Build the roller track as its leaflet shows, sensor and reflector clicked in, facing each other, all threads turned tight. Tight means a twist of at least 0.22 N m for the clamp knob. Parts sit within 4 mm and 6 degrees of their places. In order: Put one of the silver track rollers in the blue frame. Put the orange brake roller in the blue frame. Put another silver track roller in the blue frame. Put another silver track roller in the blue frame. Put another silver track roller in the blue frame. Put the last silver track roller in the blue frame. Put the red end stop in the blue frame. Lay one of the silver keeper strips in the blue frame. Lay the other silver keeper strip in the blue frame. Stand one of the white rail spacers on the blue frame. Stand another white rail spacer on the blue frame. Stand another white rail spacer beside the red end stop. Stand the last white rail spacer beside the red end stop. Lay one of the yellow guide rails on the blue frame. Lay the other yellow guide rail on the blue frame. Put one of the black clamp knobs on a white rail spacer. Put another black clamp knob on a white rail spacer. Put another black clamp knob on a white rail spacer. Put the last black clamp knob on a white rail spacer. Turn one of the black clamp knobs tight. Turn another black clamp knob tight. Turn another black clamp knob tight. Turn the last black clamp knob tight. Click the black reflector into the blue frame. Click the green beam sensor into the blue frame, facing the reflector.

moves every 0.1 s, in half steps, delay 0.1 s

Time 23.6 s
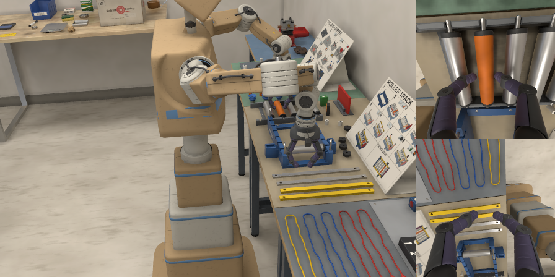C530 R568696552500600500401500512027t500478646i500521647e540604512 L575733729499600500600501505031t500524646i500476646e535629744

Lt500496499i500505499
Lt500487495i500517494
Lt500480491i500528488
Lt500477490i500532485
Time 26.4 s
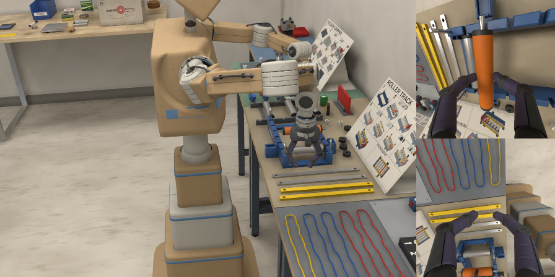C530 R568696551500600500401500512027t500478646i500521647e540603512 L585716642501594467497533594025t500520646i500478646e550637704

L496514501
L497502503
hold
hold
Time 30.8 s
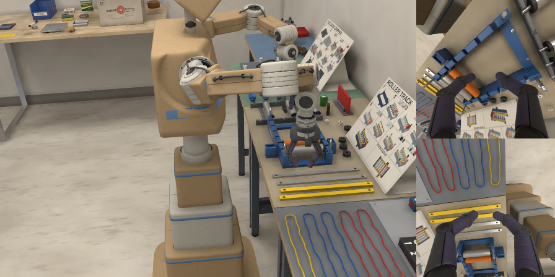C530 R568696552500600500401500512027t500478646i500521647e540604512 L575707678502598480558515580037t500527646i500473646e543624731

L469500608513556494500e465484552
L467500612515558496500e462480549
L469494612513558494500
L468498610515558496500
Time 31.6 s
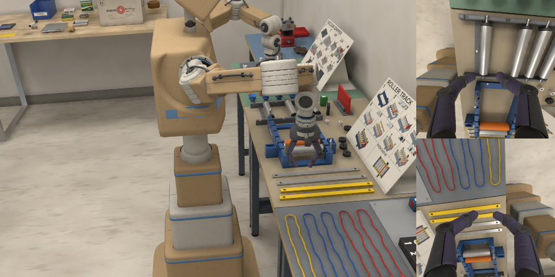C530 R568696552500600500401500512027t500478646i500521647e540603512 L563709724500600498599500514037t500527646i500473646e524618754

L494546521503512500500
L495532507
L497514500502500499500
hold
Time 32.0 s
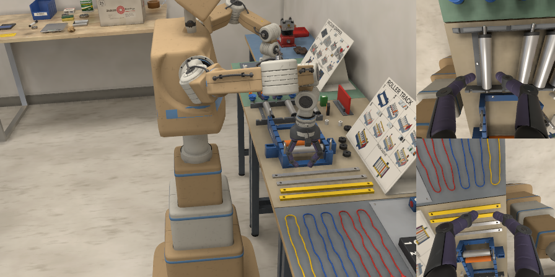C530 R568696552500600500401500512027t500478646i500521647e540603512 L562719728499600499600501506037t500527646i500473646e523623755

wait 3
L499496498
L499496496
hold
hold
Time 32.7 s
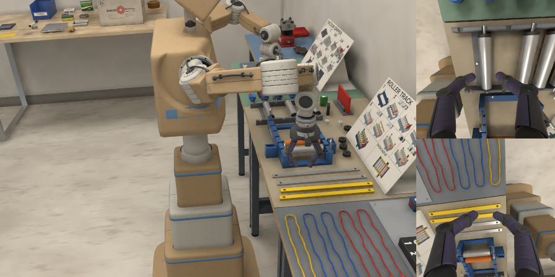C530 R568696552500600500401500512027t500478646i500521647e540603512 L562719728500600500600500506037t500527646i500473646e523623755

hold
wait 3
L497510500
L497526500
L497544500
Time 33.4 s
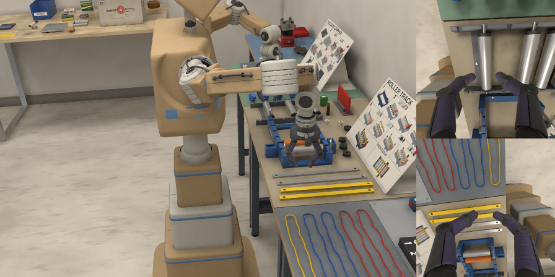C530 R568696552500600500401500512027t500478646i500521647e540603512 L562721728500600500600500506037t500527646i500473646e524624755

L497556500502502499500
L497550500
L497536500t500495500i500505500
L497522500
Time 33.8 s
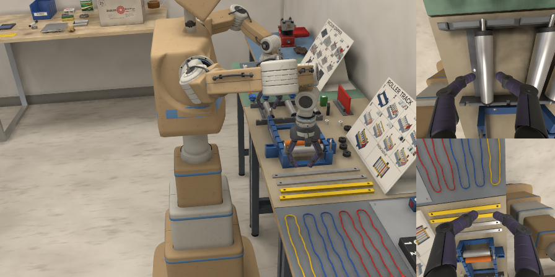C530 R568696552500600500401500512027t500478646i500521647e540603512 L562732728499600500600501505037t500527646i500473646e526630753

L497512500t500495500
L497506500t500499500i500505500
Lt500498500i500501500
Lt500490497i500512496
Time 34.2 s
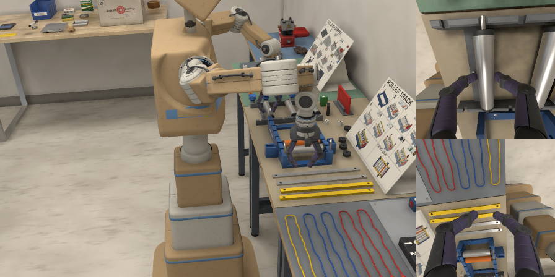C530 R568696552500600500401500512027t500478646i500521647e540603512 L562735728500600500600500505029t500524647i500478647e526632752

Lt500482493i500523490
L497494500t500477490i500530486
L497480500
L497458497t500478491i500530487
L497426497
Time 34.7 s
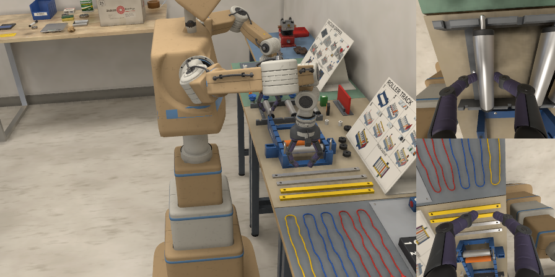C530 R568696552500600500401500512027t500478646i500521647e540603512 L562732728500600500600500505025t500521646i500479646e526631753

L498398491497504500500
L494392477497512500500
L492398458496522498500
L490422431492534496500e510462487
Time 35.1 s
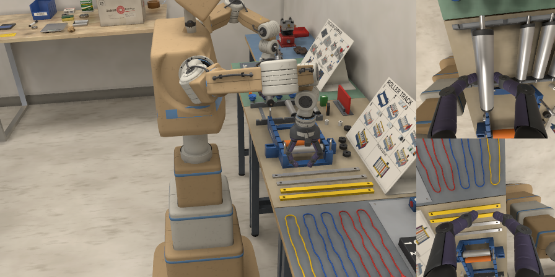C530 R568696552500600500401500512027t500478646i500521647e540603512 L561712724502600499600498499025t500521646i500479646e522622756

L487448408488546494500e519470479
L487472392487556493500
L492488388487558490500
L502496388487560487500
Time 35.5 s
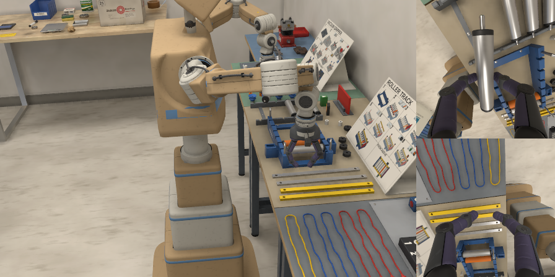C530 R568696552500600500401500512027t500478646i500521647e540603512 L559703703505599489593492464025t500521646i500479646e525616753

L512498388486560486500
L525496390486558483500
L534496396488556482500e545504438
L538498400489554480500e540500442
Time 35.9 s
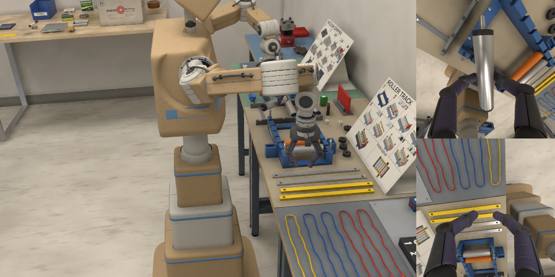C530 R568696552500600500401500512027t500478646i500521647e540603512 L564703679509597478566478429025t500521646i500479646e535617743

L537500411491546482500e534510444
L528514436493534485500e524522460
L520530458494524487500e516530469
L509534480497512493500e510526484
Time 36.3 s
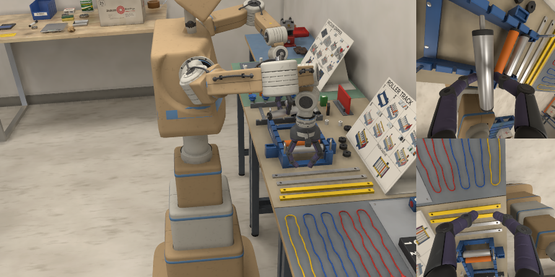C530 R568696551500600500401500512027t500478646i500521647e540603512 L571706662511595470538468413025t500521646i500479646e543619731

L502526493497504497500
L498514501i500531485
hold
hold
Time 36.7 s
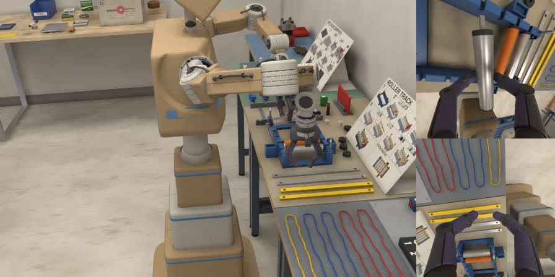C530 R568696552500600500401500512027t500478646i500521647e540603512 L572711660512594468534466412025t500521646i500479646e544623728

hold
hold
hold
L497496503
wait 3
B501502496
B502509483
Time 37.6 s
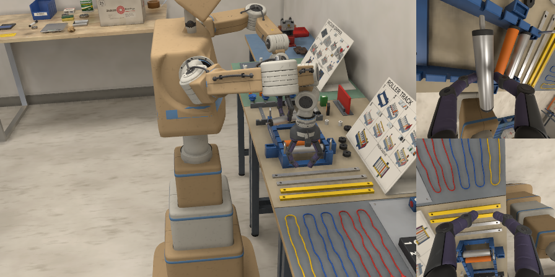C530 R568696551500600500401500512027t500478646i500521647e540603512 L572711660512594468534466412025t500521646i500479646e544623729

B504518466
B506526452
B507532440
B507532438
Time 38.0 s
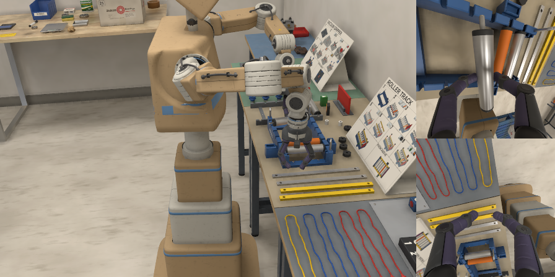C530 R560696551500600500403500523027t500478646i500521647e530603514 L577711658508594467524466409025t500521646i500479646e555623730

B507531440
B507528447
B505521460
B502512478
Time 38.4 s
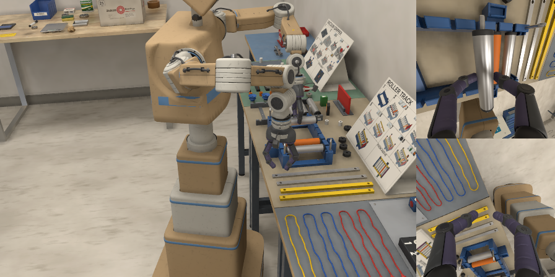C530 R548696551500600500408500540027t500478646i500521647e511603520 L583711653502594466508466406025t500521646i500479646e574623727

hold
hold
hold
hold
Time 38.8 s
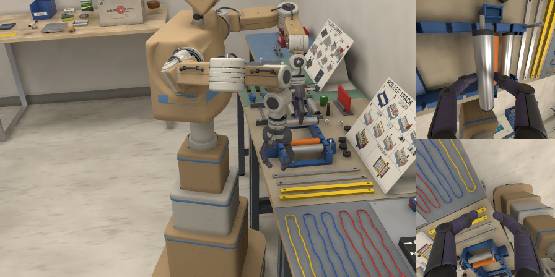C530 R546696551500600500409500542027t500478646i500521647e507603522 L584711652502594466505466406025t500521646i500479646e579623727

hold
hold
hold
hold
hold
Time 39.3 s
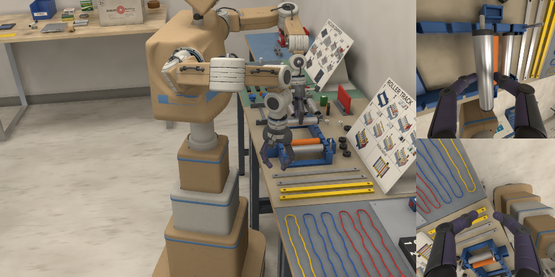C530 R547696551500600500409500542027t500478646i500521647e508603522 L584711652502594466506466406025t500521646i500479646e579623727

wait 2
L498514501
L500532503
L500546503500500497500
L500552503
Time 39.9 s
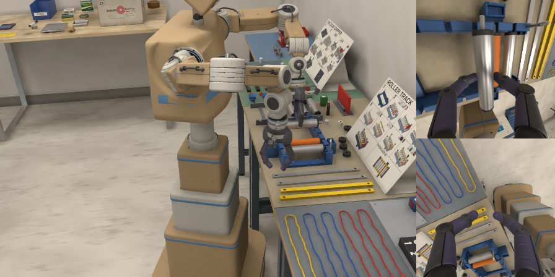C530 R546696551500600500409500542027t500478646i500521647e508603522 L584715652502594466506466406025t500521646i500479646e579626726

L498548501
L498536501
L498526504
L497518503t500484494i500525490
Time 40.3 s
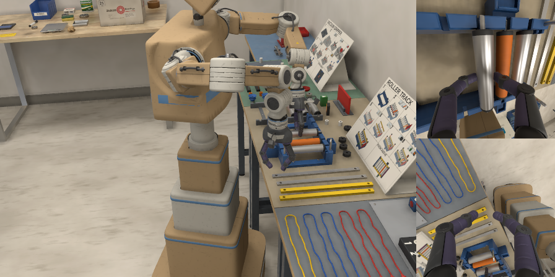C530 R547696551500600500409500542027t500478646i500521647e508603522 L584726652502594466505466406025t500521646i500479646e578633724

L498510501t500495498i500509497
L498504501t500501500i500499500
Lt500503500i500497500
L497498503t500504500i500496500
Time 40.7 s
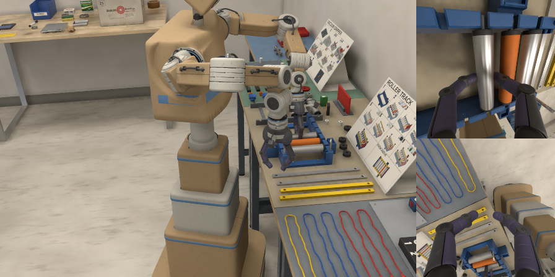C530 R547696551500600500409500542027t500478646i500521647e508603522 L584729652503594466505466406028t500522646i500477646e578635724

hold
Lt500502500
Lt500502500
hold
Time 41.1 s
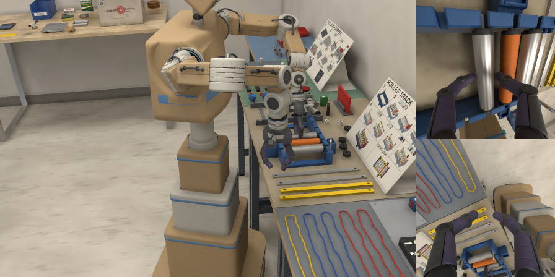C530 R547696551500600500409500542027t500478646i500521647e508603522 L584729652503594466505466406035t500526646i500474646e578635724

hold
hold
hold
hold
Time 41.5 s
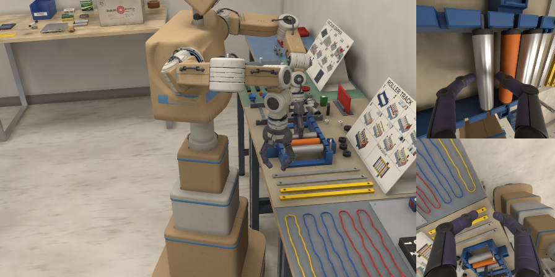C530 R547696551500600500409500542027t500478646i500521647e508603522 L584729652503594466505466406037t500527646i500474646e578635724

hold
L498494501
L498480501
L498460504
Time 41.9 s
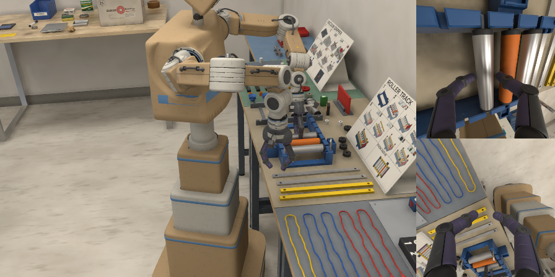C530 R547696551500600500409500542027t500478646i500521647e508603522 L584729652503594466505466406037t500527646i500474646e578635724

L500434513501494502500
L500416526503486503500
L499432550507472505500
L500456577509456508500
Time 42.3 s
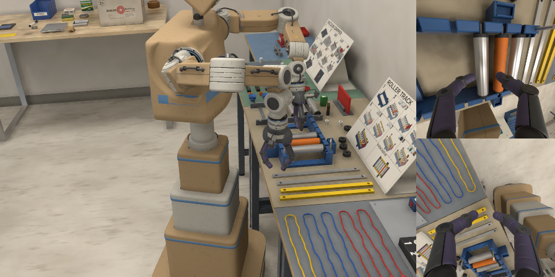C530 R547696551500600500409500542027t500478646i500521647e508603522 L584716655504594467510466406037t500527646i500473646e578627728

Re504502502 L504478597509444508500e485476561
Re503502500 L505492609511438507500e480484565
Re503502500 L504498613509434505500e476492568
L503500616508432504500e471496569
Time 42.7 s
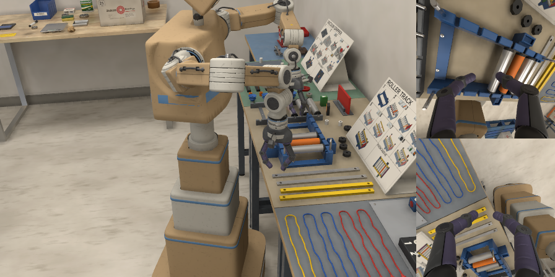C530 R547696551500600500409500542027t500478646i500521647e507603522 L585710675510596475547473416037t500527646i500473646e575622741

L503500616507432502500e466498569
Re503500503 L504498613506432501500e463500566
L504498613504432499500e456504566
L504498610503434497500e455500559
